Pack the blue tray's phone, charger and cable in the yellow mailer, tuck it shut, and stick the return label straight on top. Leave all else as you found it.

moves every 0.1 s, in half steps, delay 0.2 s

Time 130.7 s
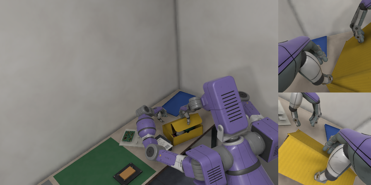C533 R538784585500600502463498593062t515508624i521584625m504585625r487585622e621749575 L504790602536593507454524415036t515479624i521428625m504427625r488427622e485775510

R497506503504500501500 L511508533510522531500
R499506504504500501500t500503500 L519516533512524526500
R500506503504500501500t501504500 L534530528511528521500
R500506503504500501500t501504499 L550542525511530518500
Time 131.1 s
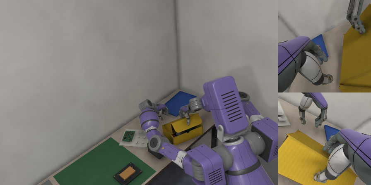C533 R537784585499600504463496593062t515507625i521584625m504585625r487585622e621750575 L505791609516598509436517425036t515479624i521428625m504427625r488427622e491767518

R499508504504500501500t501505499 L559550520511530512500
R498508506506500502500 L562552514509528508500
R498512509t500505500 L553544507506524505500
R495516512503500503500 L538530499505516504500
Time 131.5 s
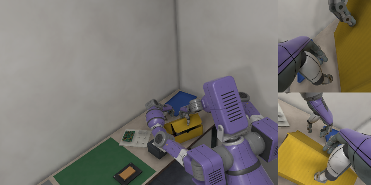C533 R537785586498600506463494593062t515508624i521584625m504585625r487585622e621750575 L513798613508599513422514439036t515479624i521428625m504427625r488427622e499767524

R495522514506500502500 L522516496503508503500
R494530513512500505500 L511508494
R498536509517500507500 L505504494t502499500
R500538503523500510500e508520499 Lt504499500
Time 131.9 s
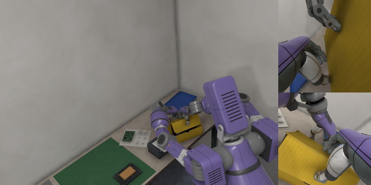C533 R536788588496599510463489592062t515508624i521584625m504585625r487585622e621752575 L522805614506598516414514450037t512480624i521428625m504427625r488427622e503771525

R502536494528500511500 Lt506499500
R504532490528500511500t500506500 Lt507499500
R505524491522500509500
R502516494516500506500 Lt508499501
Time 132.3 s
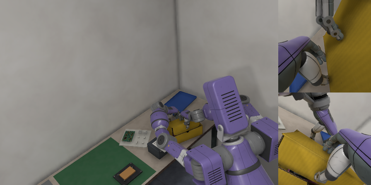C533 R536795588490596525464473589062t515508624i521584625m504585625r487585622e623756575 L522805613506598516414514450037t511479624i521428625m504427625r488427622e503771524

R501510498510500504500t500506501 Lt508498501
Lt509498501i501501500
Lt509498500
Rt501506500 Lt510498500
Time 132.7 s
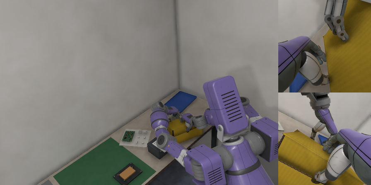C533 R537798587486593534465463586061t515509624i521584625m504585625r487585622e624760575 L522805613506598516414514450037t512479624i521428625m504427625r488427622e503771524

Rt501503500i500499500
R500500503t501507499i500496500m500498499r500494500 Lt510498500
Rt501510499i500494500m500497499
Rt501507500i500497500m500499500r500498500
